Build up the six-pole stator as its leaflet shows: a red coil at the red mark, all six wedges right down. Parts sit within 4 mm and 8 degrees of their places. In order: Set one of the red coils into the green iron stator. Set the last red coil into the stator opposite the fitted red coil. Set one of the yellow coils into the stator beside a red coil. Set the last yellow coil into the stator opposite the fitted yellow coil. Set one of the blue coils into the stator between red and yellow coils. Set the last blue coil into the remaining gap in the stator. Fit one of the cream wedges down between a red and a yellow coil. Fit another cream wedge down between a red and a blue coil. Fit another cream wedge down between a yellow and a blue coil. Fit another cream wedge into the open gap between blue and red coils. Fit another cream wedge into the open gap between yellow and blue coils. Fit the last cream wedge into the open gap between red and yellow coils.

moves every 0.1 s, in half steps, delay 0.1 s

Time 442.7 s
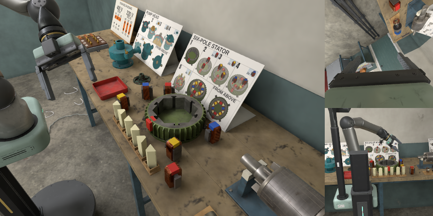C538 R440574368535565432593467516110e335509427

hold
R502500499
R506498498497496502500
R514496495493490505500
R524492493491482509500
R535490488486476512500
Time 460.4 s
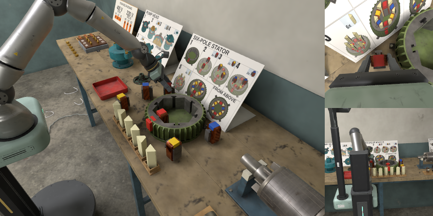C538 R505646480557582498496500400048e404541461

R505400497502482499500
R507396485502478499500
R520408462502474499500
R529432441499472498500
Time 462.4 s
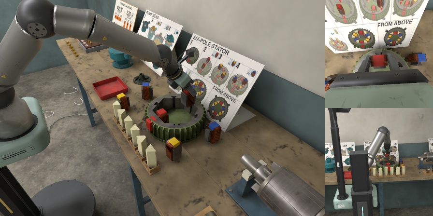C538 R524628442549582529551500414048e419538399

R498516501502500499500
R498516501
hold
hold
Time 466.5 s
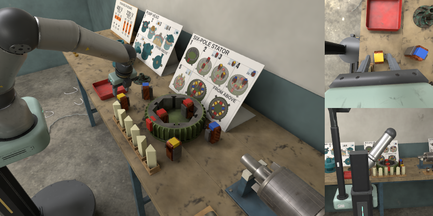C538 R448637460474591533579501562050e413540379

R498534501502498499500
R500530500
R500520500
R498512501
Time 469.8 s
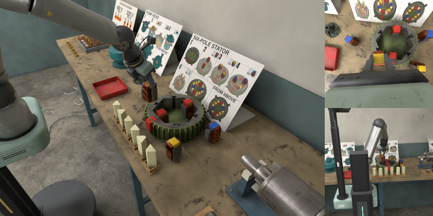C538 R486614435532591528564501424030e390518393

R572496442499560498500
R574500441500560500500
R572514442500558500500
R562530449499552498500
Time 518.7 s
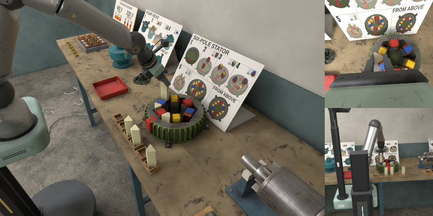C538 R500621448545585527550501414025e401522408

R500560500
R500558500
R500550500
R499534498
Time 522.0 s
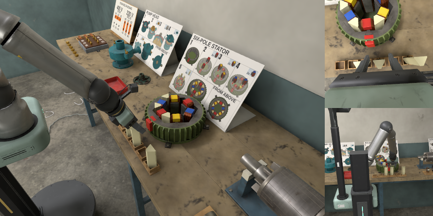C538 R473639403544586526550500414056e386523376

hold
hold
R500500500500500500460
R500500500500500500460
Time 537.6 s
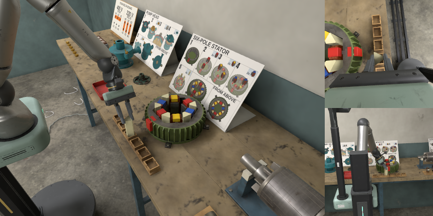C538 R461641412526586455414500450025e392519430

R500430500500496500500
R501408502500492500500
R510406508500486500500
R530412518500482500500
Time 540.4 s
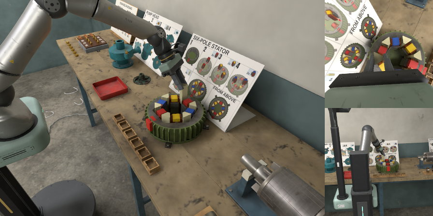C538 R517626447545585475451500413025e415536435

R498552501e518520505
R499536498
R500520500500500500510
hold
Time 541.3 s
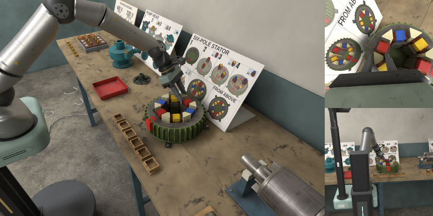C538 R518639447546585474451500413035e419541437

R484434499504500499500
R458422493508498497500
R437432490512496496540
R426434485515496497540
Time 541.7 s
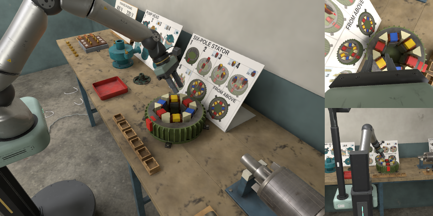C538 R511626446547586479452505412035e412533433

R425436487518496497540
R423438488517496496540
R423442488515496497535
R429456489513496498500
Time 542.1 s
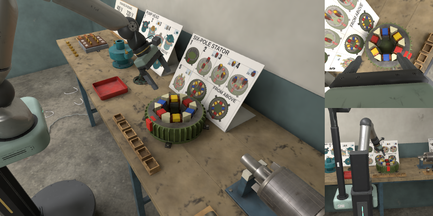C538 R496614444550586490455516412105e393518424

R442474490509498499500
R467488494504498499500
hold
hold
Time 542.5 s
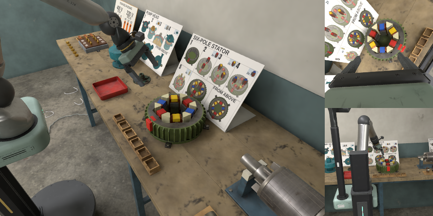C538 R484607442552585497457523412110e379512419

hold
hold
hold
hold
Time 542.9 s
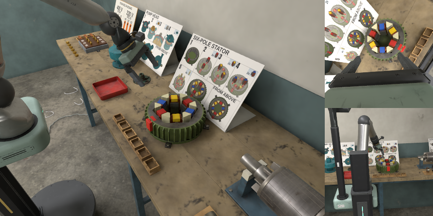C538 R484607442552586497457523412110e379512419

hold
hold
hold
hold
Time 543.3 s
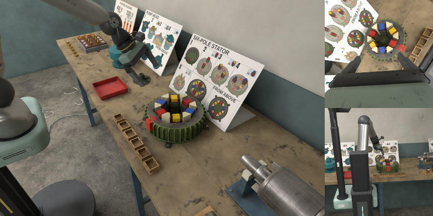C538 R484607442552586497457523412110e379512419

hold
hold
hold
hold
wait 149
done
